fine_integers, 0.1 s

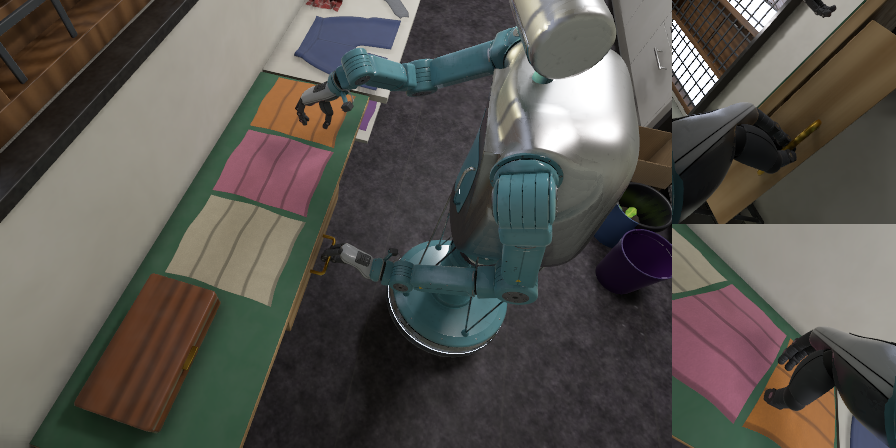R 577 -69 893, 0 0 -100, 100 0 0, 43, tips 15 18 124, 21 76 125, 4 76 125. L 445 223 681, 78 0 -62, -62 0 -78, 0, tips 15 -40 123, 21 -50 124, 4 -49 123. Base. Camera 310 730 1696, 12 -52 -85, -96 -29 4
57685,-6875,89283,-22201,-22188,46,4320,1529,1777,12415,2106,7618,12546,414,7576,12514,44513,22298,68104,-16881,16789,-8153,0,1541,-4049,12337,2110,-5015,12395,357,-4933,12291,0,0,0

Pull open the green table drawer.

57636,-6896,89308,-22204,-22189,36,4334,1541,1750,12416,2101,7631,12523,417,7596,12519,43869,22276,68615,-16823,16754,-8199,19,1921,-6783,11016,1945,-3290,11480,461,-4536,12092,16,24,0
